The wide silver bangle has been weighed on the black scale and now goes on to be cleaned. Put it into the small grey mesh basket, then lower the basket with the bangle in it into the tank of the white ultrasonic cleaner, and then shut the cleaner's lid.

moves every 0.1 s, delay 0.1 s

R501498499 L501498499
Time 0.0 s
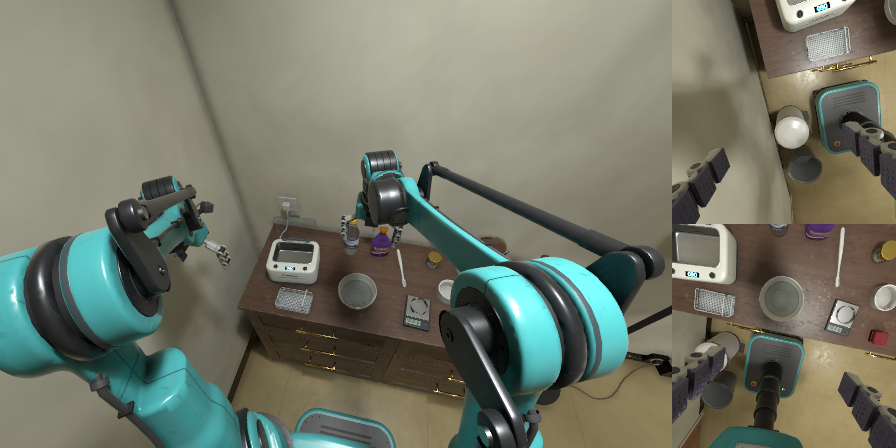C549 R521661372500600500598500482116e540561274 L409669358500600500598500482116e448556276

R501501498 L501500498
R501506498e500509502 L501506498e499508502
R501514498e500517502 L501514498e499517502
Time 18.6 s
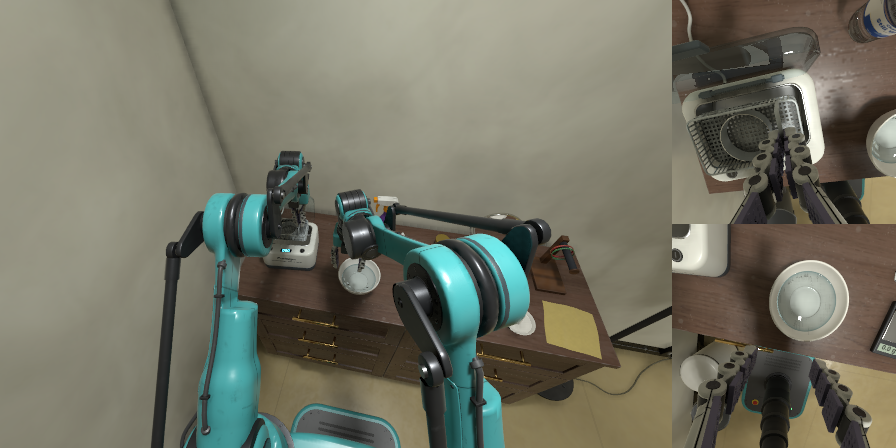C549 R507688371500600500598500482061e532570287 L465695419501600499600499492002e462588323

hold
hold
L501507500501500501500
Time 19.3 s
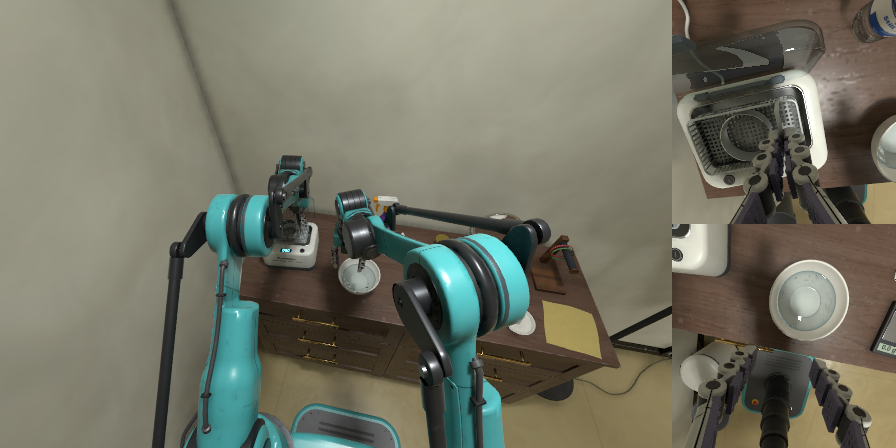C549 R507688371500600500598500482061e532570287 L466703419500600500600500492002e462592326

L501527499
L501520498
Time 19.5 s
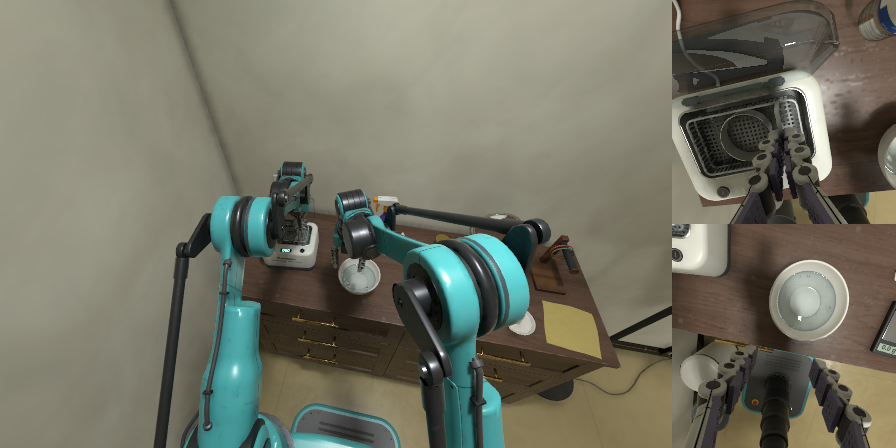C549 R507688371500600500598500482061e532570287 L466708419500600500600500492002e462595327

L501514498
L501507498
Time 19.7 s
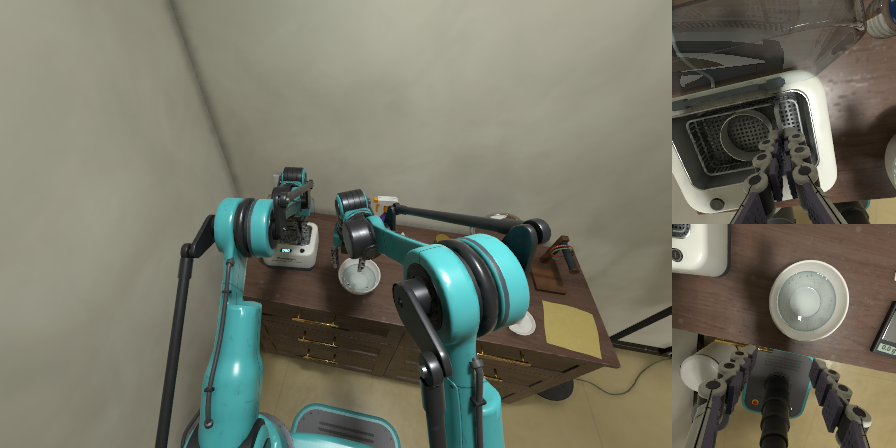C549 R507688371500600500598500482061e532570287 L466711419500600500600500492002e462596328

L501503499
hold
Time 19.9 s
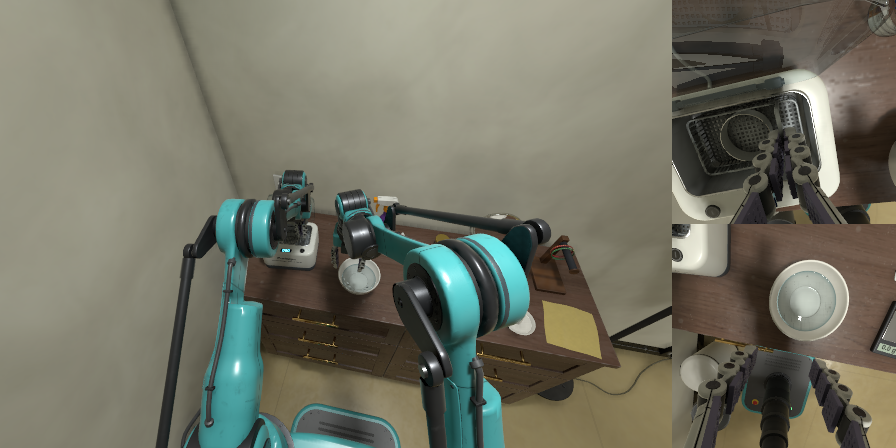C549 R507688371500600500598500482061e532570287 L466712419500600500600500492002e462597329

hold
L501499499500500500510
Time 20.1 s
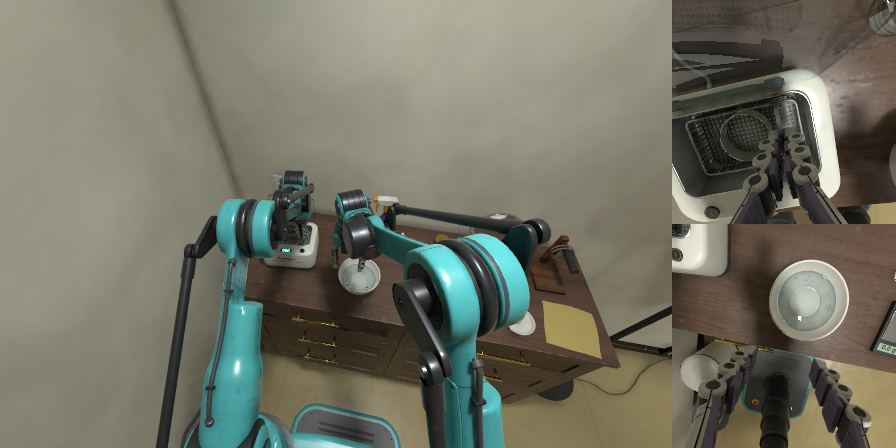C549 R507688371500600500598500482061e532570287 L466712419500600500600500492002e462597329

hold
hold
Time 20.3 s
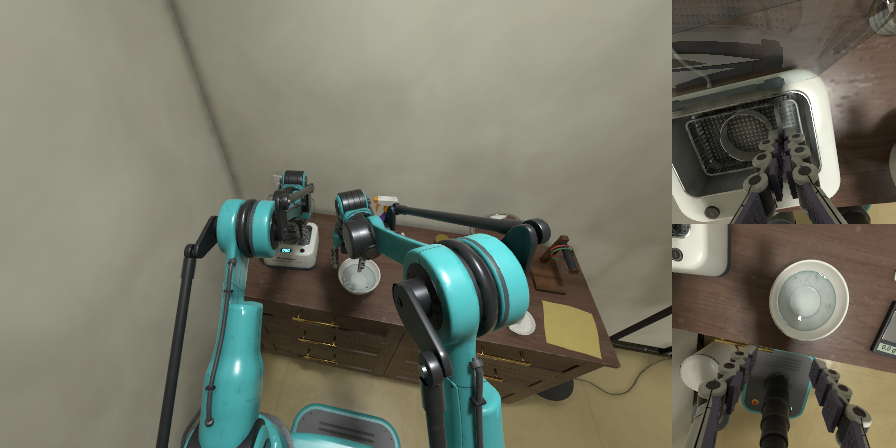C549 R507688371500600500598500482061e532570287 L466713419500600500600500492017e462597329

L500498499
L500496499
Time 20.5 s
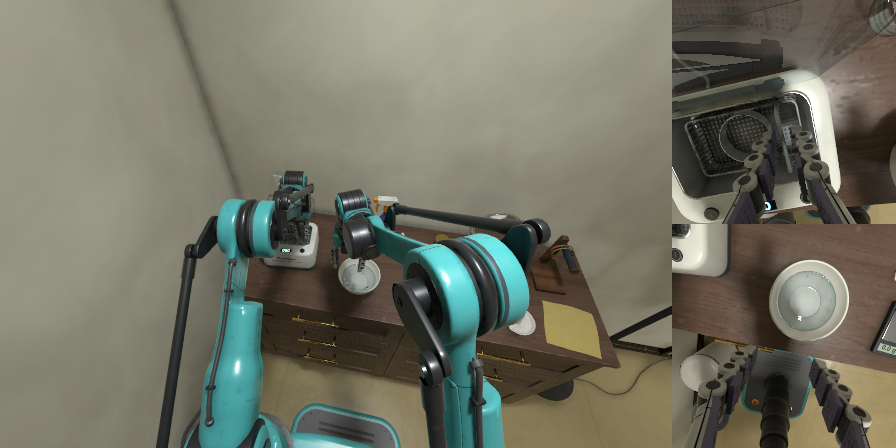C549 R507688371500600500598500482061e532570287 L466713419500600500600500492016e462597329

L500489499
L501481499500498500508
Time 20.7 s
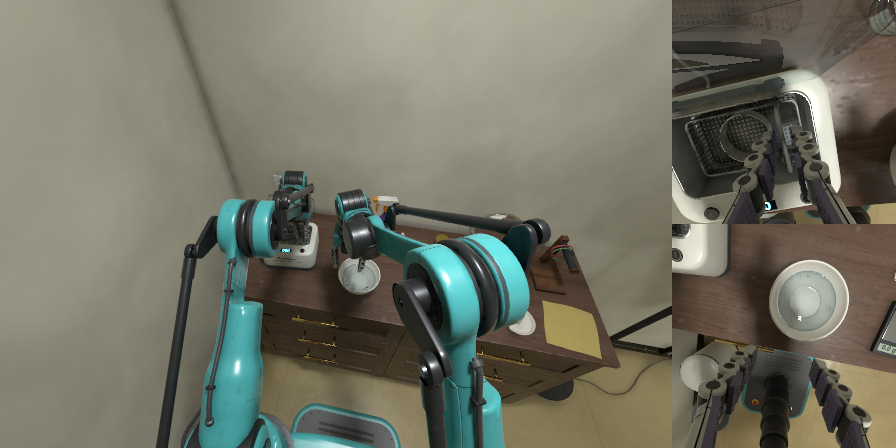C549 R507688371500600500598500482061e532570287 L466712419500600500600500492016e462597329

L501476500500494500500
L500475500501489499500
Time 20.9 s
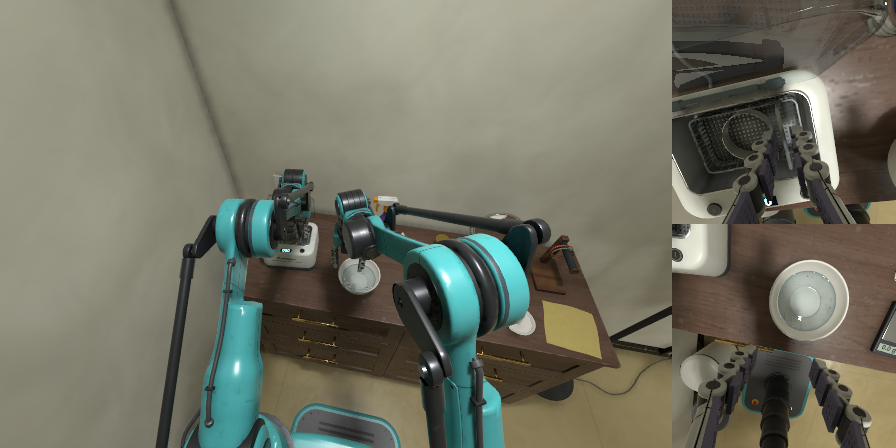C549 R507688371500600500598500482061e532570287 L466708419500600500600500495025e462595327

L499473502501483499500
L499470503502479498500
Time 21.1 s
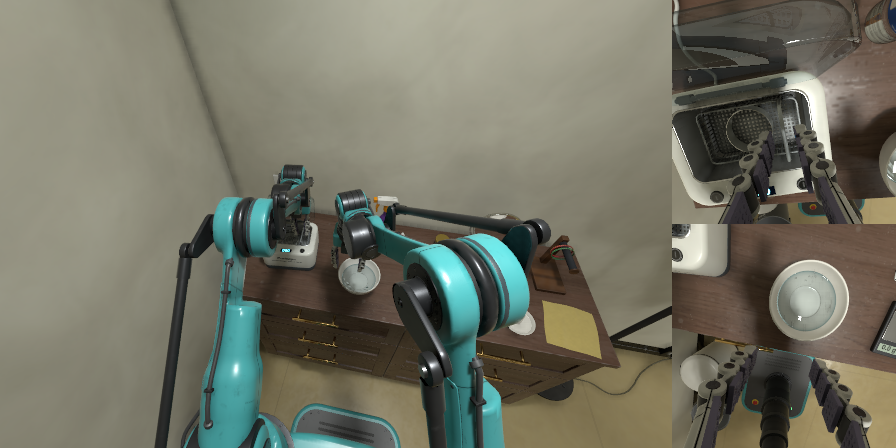C549 R507688371500600500598500482061e532570287 L466705419500600500600500501024e462593326

L499468503502477498500
L499467503502476498500
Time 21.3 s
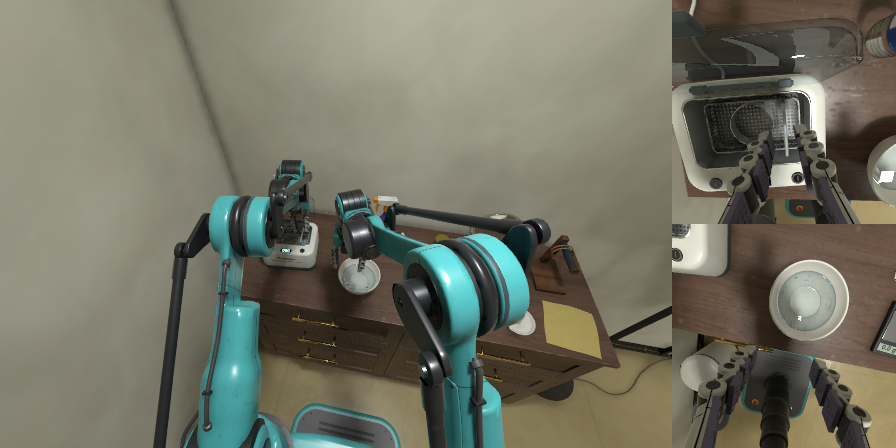C549 R507688371500600500598500482061e532570287 L465699420502600502599498517024e462590324

L499467503502476498500
L498466504502476498500
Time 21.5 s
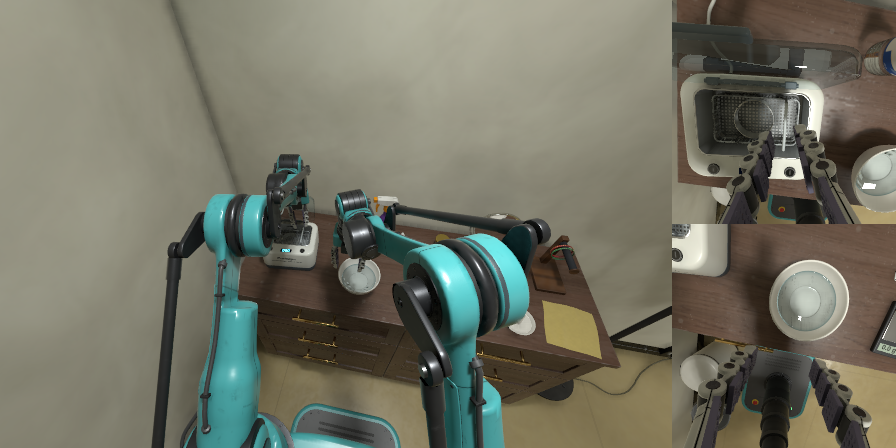C549 R507688371500600500598500482061e532570287 L465694421502600503595497531024e461588323

L498467505502476498500
L497468506502476498500
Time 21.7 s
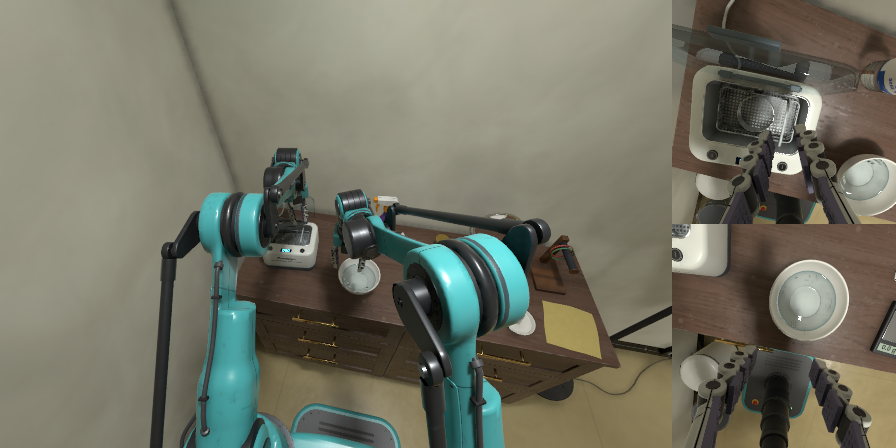C549 R507688371500600500598500482061e532570287 L464688422503600504590495544024e461585321

L498470508502476498500
L497473509502476498500
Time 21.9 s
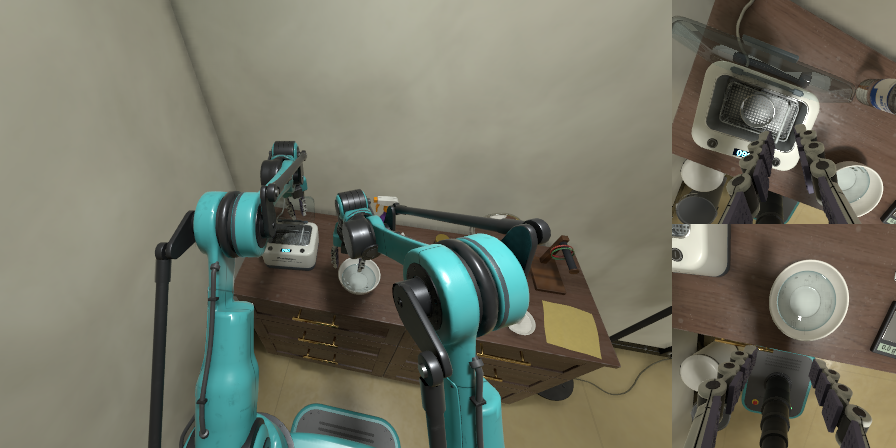C549 R507688371500600500598500482061e532570287 L464684423503600506584494554024e460584320

L497476510502476498500
L496479510502476498500
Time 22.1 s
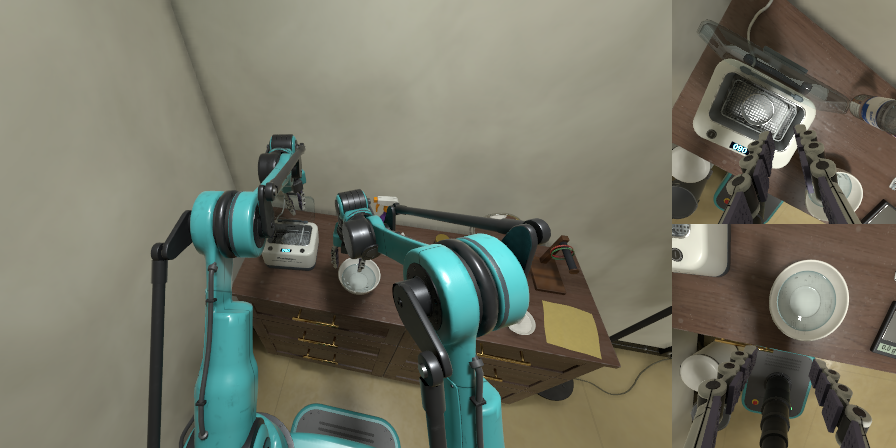C549 R507688371500600500598500482061e532570287 L463680425504600507576493565024e460583319

L495481512502476498500
L495484513502476498500
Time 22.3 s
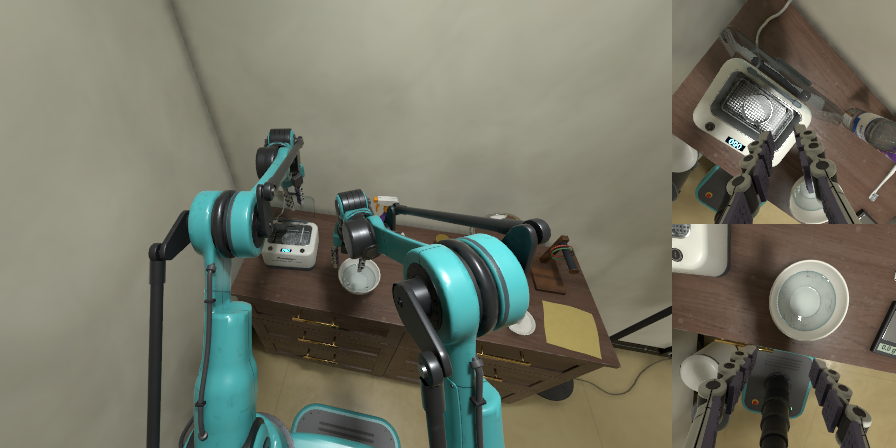C549 R507688371500600500598500482061e532570287 L462677427504600508565491575024e460583319

L494487514502477498500
L494489514502477499500
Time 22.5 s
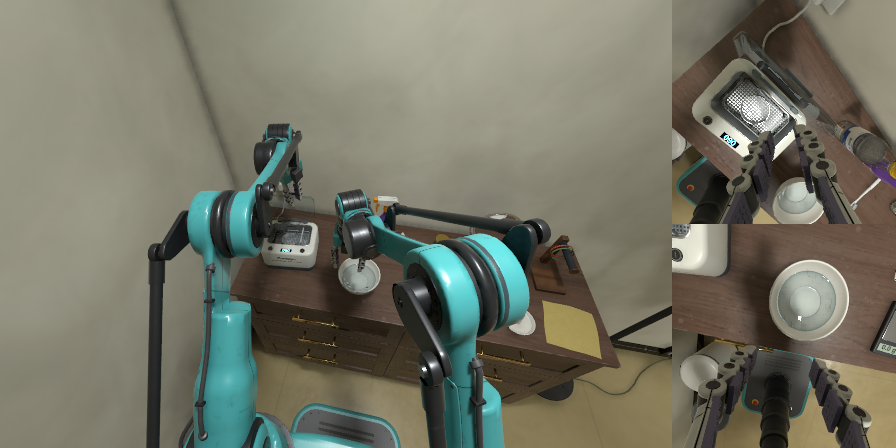C549 R507688371500600500598500482061e532570287 L461674430503599510551490585024e459584320

L493492515502477499500
L493494517502477498500
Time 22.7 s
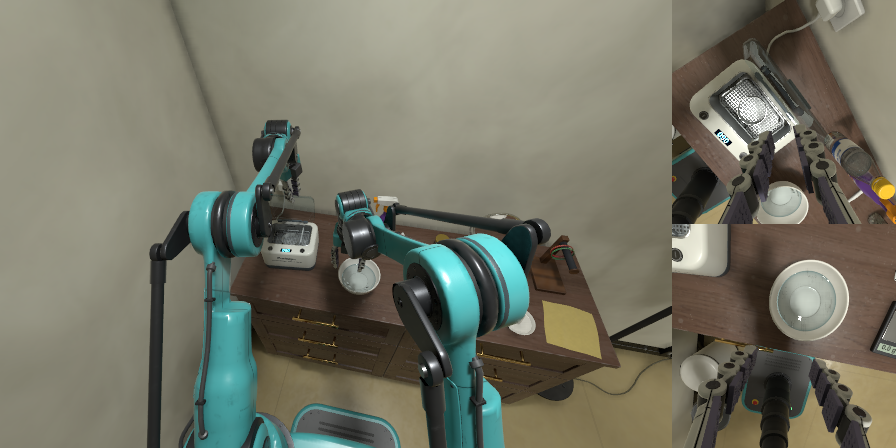C549 R507688371500600500598500482061e532570287 L460673432503599511542489590024e459585321

L492497518502477498500
L492498518502478498500
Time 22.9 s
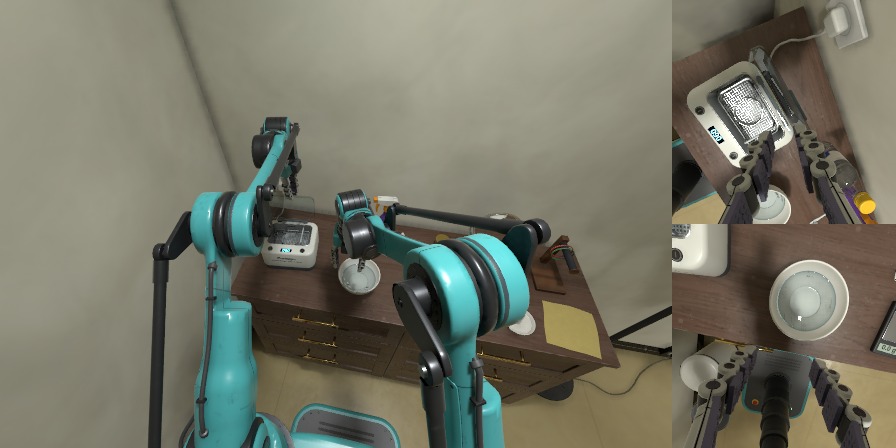C549 R507688371500600500598500482061e532570287 L459672435502599512529488595024e458588323

L494500515501482499500
L496500511501487499500
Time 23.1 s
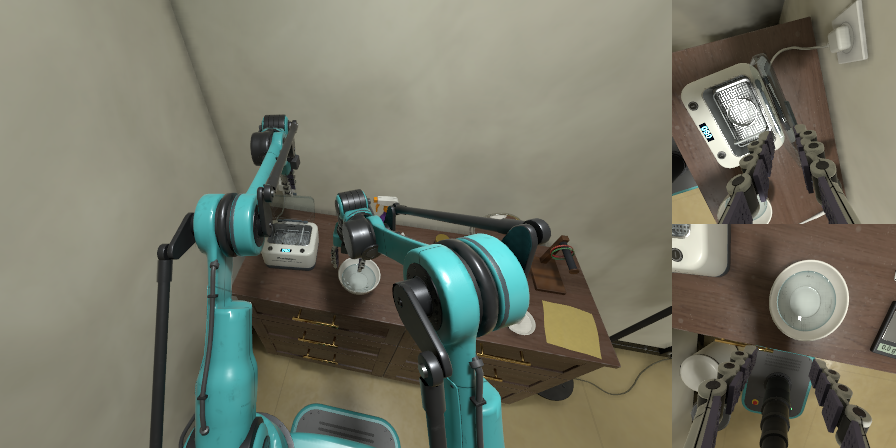C549 R507688371500600500598500482061e532570287 L457672438502599513516487598024e458590324

L498500506501492500500
hold
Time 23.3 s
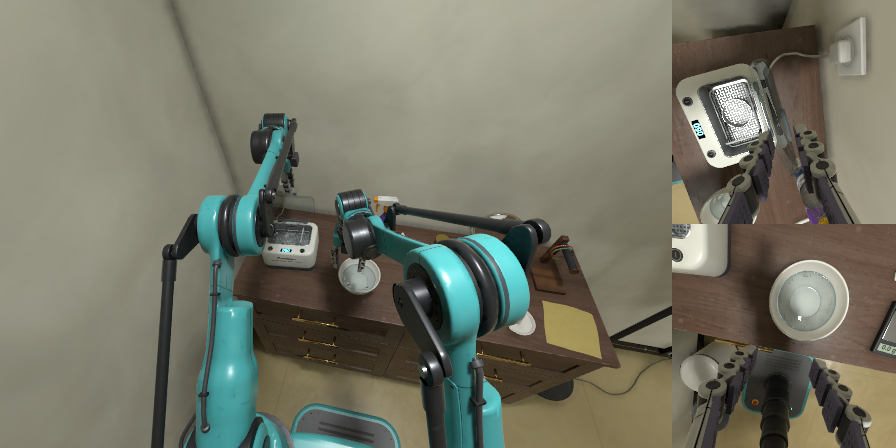C549 R507688371500600500598500482061e532570286 L456673440501599514509486599024e458592325

hold
hold
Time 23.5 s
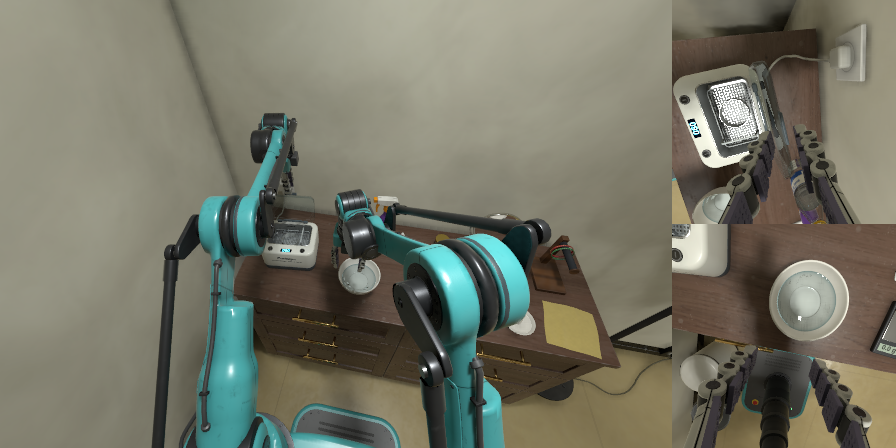C549 R507688371500600500598500482061e532570287 L456673441501599514507486599024e458592326

hold
hold
L501505499501501500500
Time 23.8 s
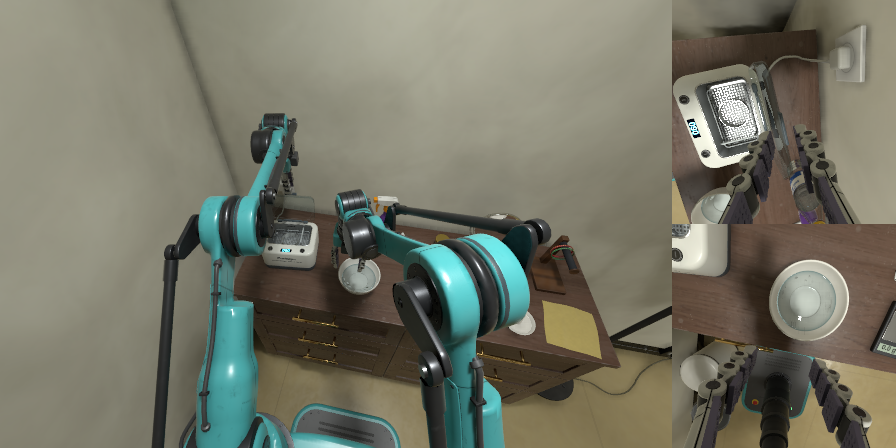C549 R507688371500600500598500482061e532570287 L456673441501599514507486599024e458592326

L502512499
L501516498501501499500
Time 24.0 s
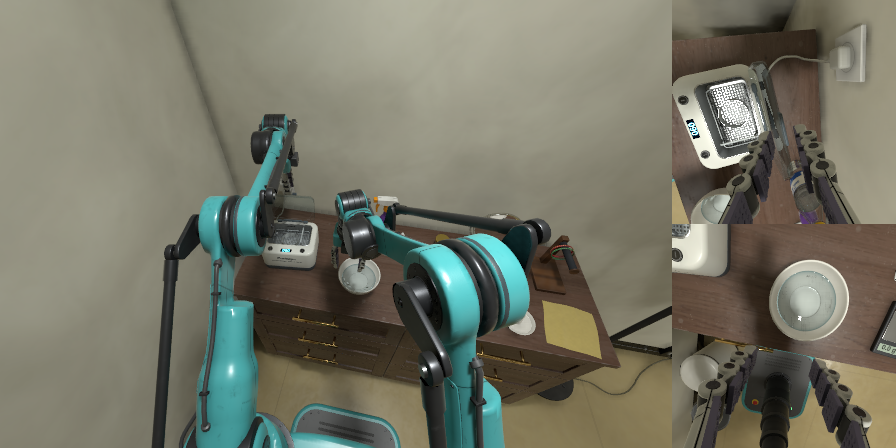C549 R507688371500600500598500482061e532570287 L456676441501599515508485599024e458592326

L501514495502501499500
L499506485504500499500
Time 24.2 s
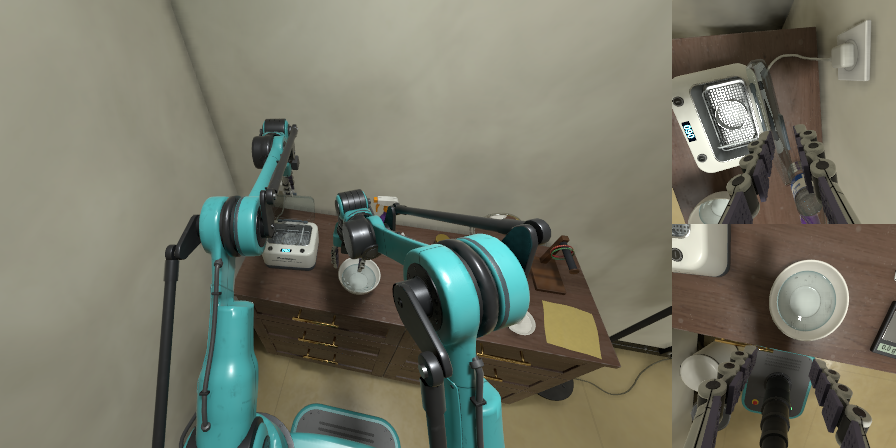C549 R507688371500600500598500482061e532570286 L456679440502599516508484598024e458592326

L498500472507500500500
L497498460510500499500
